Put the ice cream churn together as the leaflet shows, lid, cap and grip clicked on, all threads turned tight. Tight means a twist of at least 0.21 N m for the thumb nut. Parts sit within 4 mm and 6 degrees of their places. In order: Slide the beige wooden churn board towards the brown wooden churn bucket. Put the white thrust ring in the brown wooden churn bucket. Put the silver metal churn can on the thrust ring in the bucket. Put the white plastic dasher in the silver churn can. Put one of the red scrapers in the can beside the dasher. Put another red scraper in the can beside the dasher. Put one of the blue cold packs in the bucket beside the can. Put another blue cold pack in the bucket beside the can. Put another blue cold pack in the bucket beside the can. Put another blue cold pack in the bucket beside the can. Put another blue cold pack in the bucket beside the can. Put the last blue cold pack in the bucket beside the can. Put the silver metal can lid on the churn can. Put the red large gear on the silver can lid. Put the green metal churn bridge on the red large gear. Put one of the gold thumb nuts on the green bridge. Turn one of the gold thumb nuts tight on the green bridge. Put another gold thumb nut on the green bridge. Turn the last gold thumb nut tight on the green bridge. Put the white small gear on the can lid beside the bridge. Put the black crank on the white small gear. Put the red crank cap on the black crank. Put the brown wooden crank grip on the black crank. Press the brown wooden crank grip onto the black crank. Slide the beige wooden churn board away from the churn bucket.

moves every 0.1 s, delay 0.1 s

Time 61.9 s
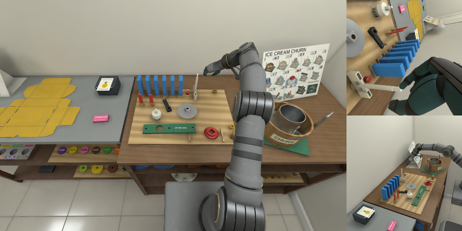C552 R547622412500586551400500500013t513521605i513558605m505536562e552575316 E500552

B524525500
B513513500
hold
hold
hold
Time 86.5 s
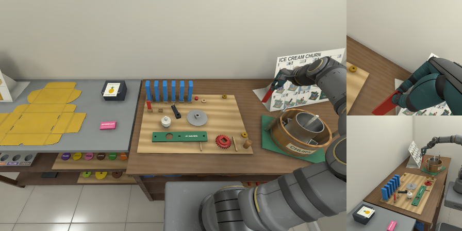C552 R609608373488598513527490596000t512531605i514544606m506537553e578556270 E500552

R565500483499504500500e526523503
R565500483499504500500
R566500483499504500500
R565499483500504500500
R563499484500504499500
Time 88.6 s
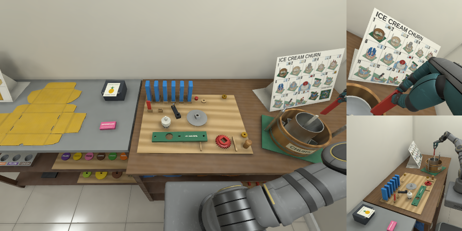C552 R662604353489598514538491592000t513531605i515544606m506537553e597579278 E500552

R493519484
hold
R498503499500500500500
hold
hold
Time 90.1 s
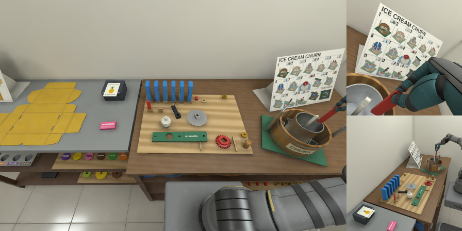C552 R659610346489598514539491592000t513531605i515544606m506537553e595573266 E500552

R500501500500501499500
R501505499500503498500
R501512499500504497500
R501520499500504498500
R500526500
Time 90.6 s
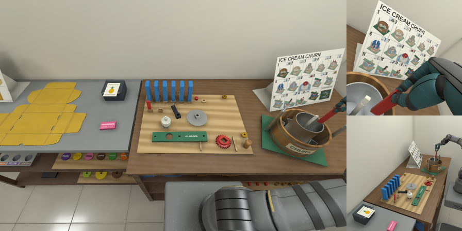C552 R659611346491599515541490590000t514531605i515545606m506537553e595572265 E500552

R500528500
R500529501
R500529501
R500526501
R500521500
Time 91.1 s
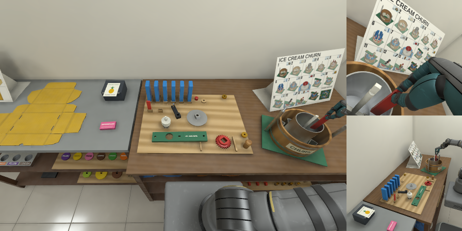C552 R660622346492599515543490590000t514531605i515545606m506537553e596574263 E500552

R499513501
hold
hold
hold
hold
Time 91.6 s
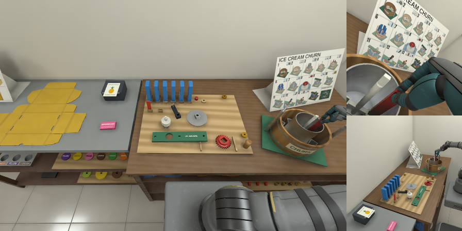C552 R660629346492599515543490590000t514531605i515545606m506537553e597575262 E500552

R500501500499499499500
R500503500499498499500
R500505501499497499500
R500506501
R500506501
R500505501
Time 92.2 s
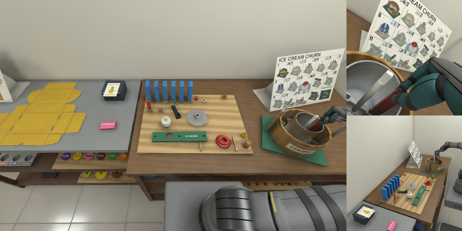C552 R660631346493599514541490591000t514531605i515545606m506537553e598576263 E500552

R499505501
R499505501
R499506500
R500506500
R500507500
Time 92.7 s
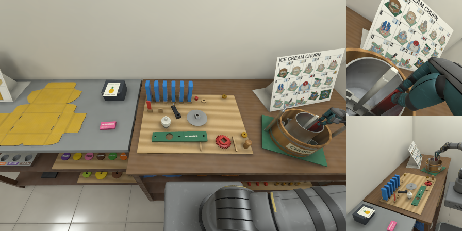C552 R660633346493599514540490591000t514531605i515545606m506537553e598577263 E500552

R500507501
R500507501
R500506501
R500506500
R499506500
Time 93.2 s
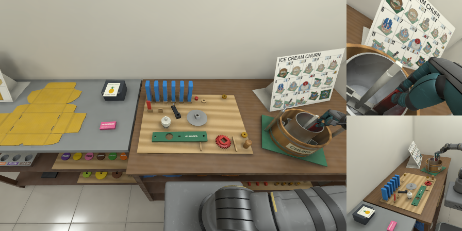C552 R660636346493599514541490591000t514531605i515545606m506537553e599578263 E500552

R499506500
R500506501
R500505501
hold
hold
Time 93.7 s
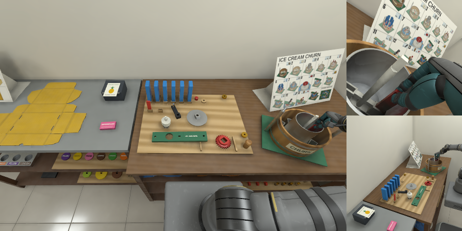C552 R660639346493599514541490591000t514531605i515545606m506537553e599579262 E500552

hold
Rt502510497i501492497
Rt501504499i500496499
Rt500499500i499500500
Ri500501500
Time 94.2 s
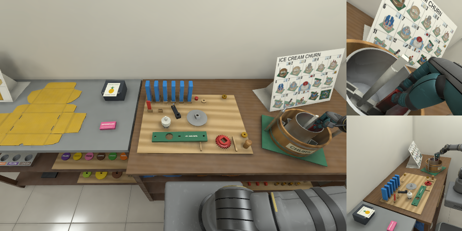C552 R660639346493599514541490591000t514531605i515546606m506537553e599579262 E500552

Rt500498500i500501500
Rt500498500i500502500
Rt501497500i500505500
Rt500493499i498515500m500499504
Rt500494499i498514500m500499506
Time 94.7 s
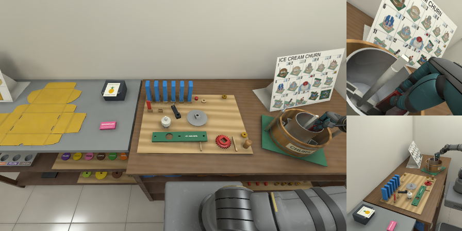C552 R660639346493599514541490591002t514527605i515546606m506537553e599579262 E500552

Rt499498499i498505498m500499506
Rt499502500m500500502
R500494501m500500502
R500486501i500498500
R499473501
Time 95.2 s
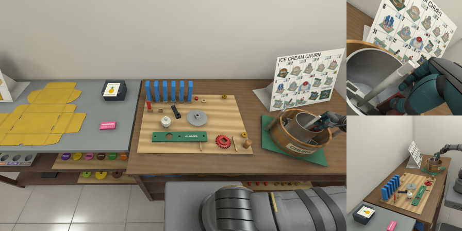C552 R660638346493599514541490591008t513525605i513554605m506536560e599579262 E500552

R499462500m500500502
R492456495
R484456489
R470467480e476469474
R457481473e469467465
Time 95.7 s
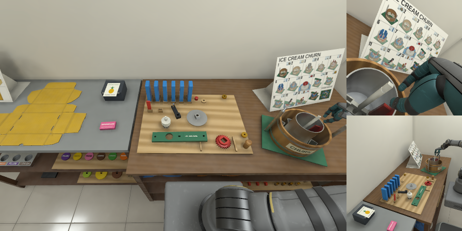C552 R657622344493599514541490591007t513525605i513553605m506536562e595572261 E500552

R446494476499499501500e465468465
R439501486500498501500
R437505502500496501500
R437507514500495501500
R439507522500495501500
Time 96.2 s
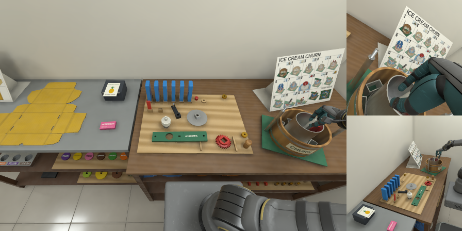C552 R633620338493599514538490592007t513525605i513553605m506536562e581558249 E500552

R439507526500495501500
R440506527500495501500
R440506527500495501500
R440506526500495501500
R440506526500495500500
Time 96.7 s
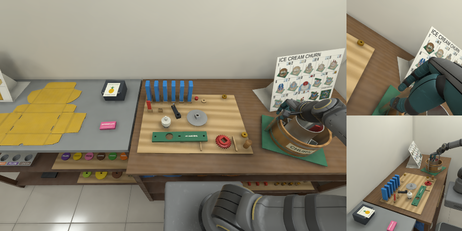C552 R607623348491599513532490594007t513525605i513553605m506536562e571552252 E500552

R440506526500495500500
R440506527500495500500
R441506527501495501500
R440506526501495501500
R441506526501495501500
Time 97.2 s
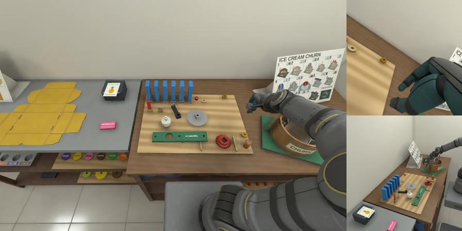C552 R583625358491599513526490596007t513525605i513553605m506536562e562547260 E500552

R440506526500495500500
R442506526500495500500
R444505525501495500500
R445504525501495501500
R444505525501495501500e490503523
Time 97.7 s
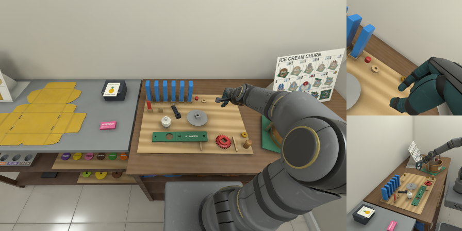C552 R556628370489599513518489598007t513525605i513553605m506536562e552545270 E500552

R441506524500495500500e490504525
R439506523501496500500e487505525
R438505521501496500500e482505525
R437505519501496500500e479506524
R436505517501495500500
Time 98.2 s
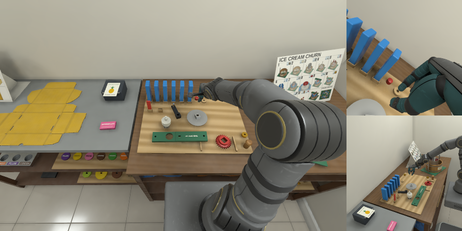C552 R530630380488598512511489599007t513525605i513553605m506536562e547547281 E500552

R436505517501495500500
R436505517501496501500
R437505517500496501500
R437505516500496501500
R438505516501495500500
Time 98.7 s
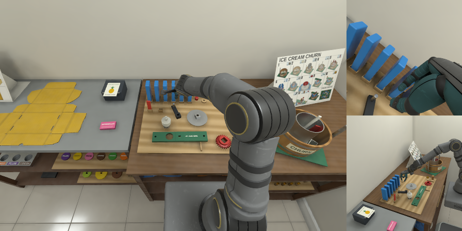C552 R502633387487598512505489599007t513525605i513553605m506536562e538551292 E500552

R447508514501496500500
R466512509
R485513504
R497509501
hold
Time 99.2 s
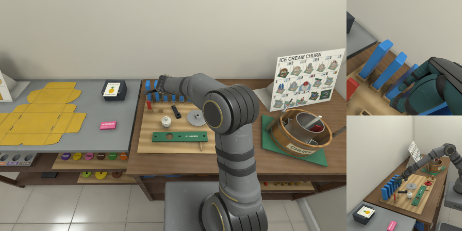C552 R485637392487598512501488599007t513525605i513553605m506536562e530558300 E500552

hold
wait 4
R502499500
hold
hold
hold
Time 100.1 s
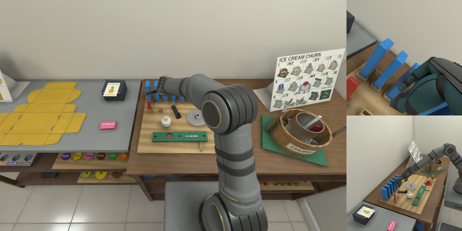C552 R485638392486598512501488599007t513525605i513553605m506536562e530558301 E500552

B500501500
B500509500
B500523500
B500536500
B500539500
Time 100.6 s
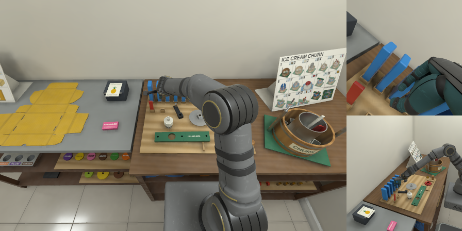C552 R485638392486598512501488599007t513525605i513553605m506536562e530558301 E500552

B500530500
B500514500
hold
hold
hold
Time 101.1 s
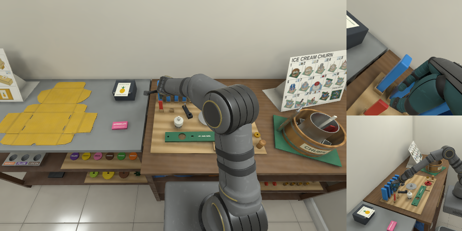C552 R486638392486598512501488599007t513525605i513553605m506536562e529558300 E500552

hold
hold
hold
R501507498t500497500i500503500
R501515496500499500500t500496500i500505500
R501520496
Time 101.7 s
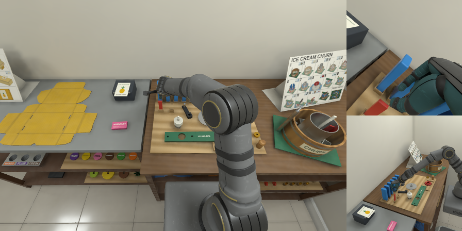C552 R485638392486598512501488599008t513525605i513553605m506536562e529558301 E500552

R501519498
R501518499
R501516500
R501511500
R501505500
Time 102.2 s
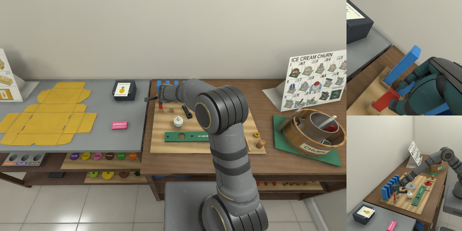C552 R485647390486598512500488599013t513521605i513558605m506536562e526560302 E500552

hold
hold
hold
Rt500506500i500495500
hold
Rt500506500i500495500
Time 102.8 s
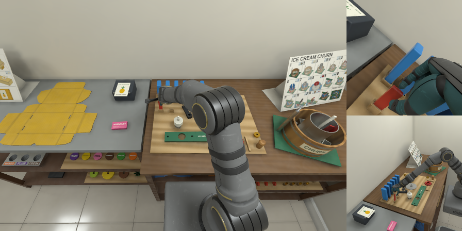C552 R485648390486598512500488599012t513522605i513557605m506536562e525561302 E500552

Rt500505500i500495500
Rt500505500i500495500
Rt500505500i501494500
Rt500505500i501494500
Rt500505500i501494500
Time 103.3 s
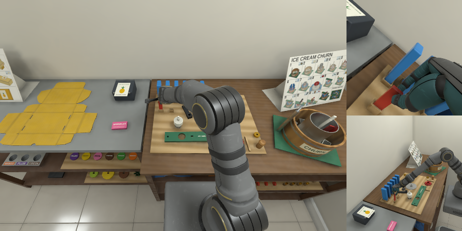C552 R485648390486598512500488599000t513531605i513549606m506536562e525561302 E500552

Rt500503499i500497499
Rt501507497i501493497m500500499
Rt501508497i502491496m500500497
Rt501510496i501494496
R501496500t501510497i501495497m500500497
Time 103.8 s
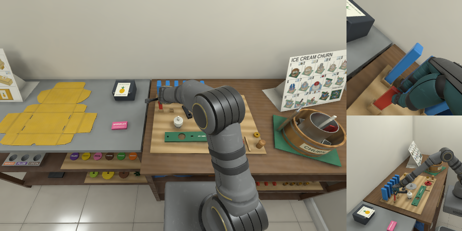C552 R485648390486598512500488599000t513531605i514545606m506536561e525561302 E500552

R500490500m500500497
R501484500
R501481500
R501481500t500507497i501492497m500500497
R501481500
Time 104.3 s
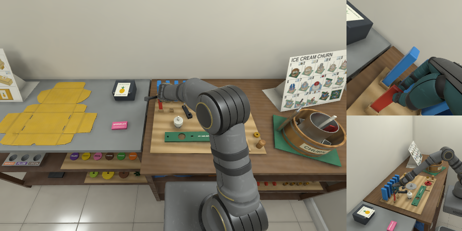C552 R485645390486598512500488599000t513533604i514547605m506536557e527559301 E500552

R501484500
hold
Rt501507498m500501499
hold
hold
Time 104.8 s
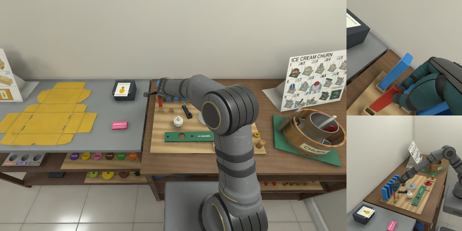C552 R485638390486598512500488599000t512533604i514547605m506537554e529557300 E500552

R511497498
R525495495500501500500
R543492491500502500500
R556491488499504500500
R564489486499504500500
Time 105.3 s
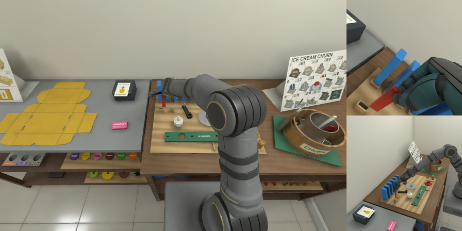C552 R492637389486598512501488599000t512533604i514547605m506537553e532555297 E500552

R567489485499505500500
R567489485499504500500
R566489485499504500500
R566489485499504500500
R566489484499505500500
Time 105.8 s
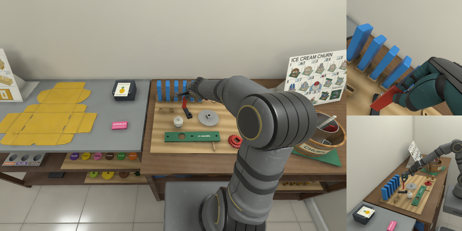C552 R517633383487598512507489599000t512533604i514547605m506537553e543548286 E500552

R565489482499505500500
R564488480499505500500t502508498m500501499
R564488478499504500500
R564488477499504500500
R564488476498505500500
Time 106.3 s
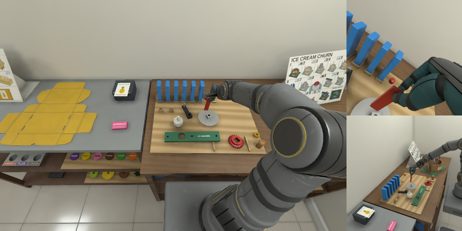C552 R548627375488598512514490598000t513533604i514547605m506538553e552546275 E500552

R564487476499505500500e513500476
R564487476499505500500
R565487476499505500500
R565487475499505500500
R564488475499505500500
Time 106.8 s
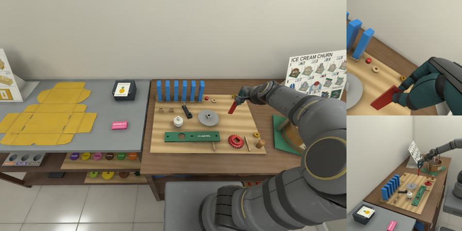C552 R572623365488599512520491597000t513533605i514547605m506538553e559546264 E500552

R563488475499505500500
R563488476499505499500
R564488476498505499500
R563487476499505500500
R563488476499505500500
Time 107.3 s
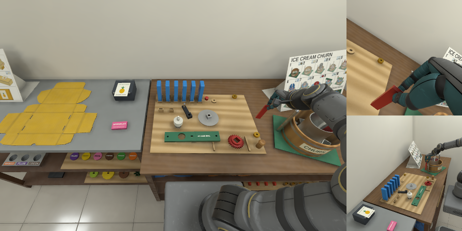C552 R603617354489599511528492596000t513533605i514547605m506538553e567549257 E500552

R563488476499505500500
R563488477499505500500
R563488478499505499500
R564489486499504499500
R565490497499504499500
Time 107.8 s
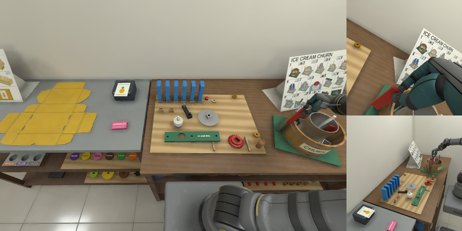C552 R628612344489599511534493594000t513533605i514547605m506538553e578555255 E500552

R563494514
R559497527
R546502530
R532505525
R517505516
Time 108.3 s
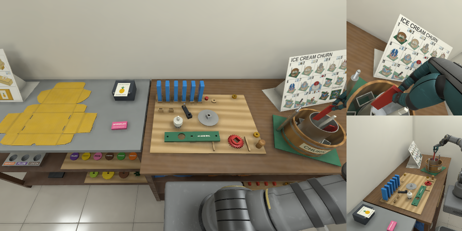C552 R655608346490599510538494592000t513533605i514547605m506538553e593571269 E500552

hold
hold
hold
hold
hold
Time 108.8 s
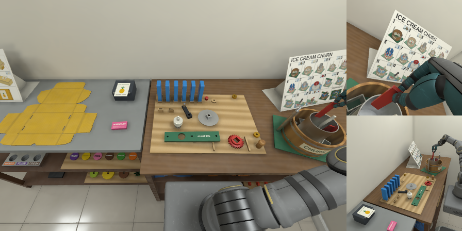C552 R661610351491599510538494592000t513533605i514547605m506538553e596576275 E500552

hold
R498499501
hold
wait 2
R502502500499500502500
R504504499498499503500
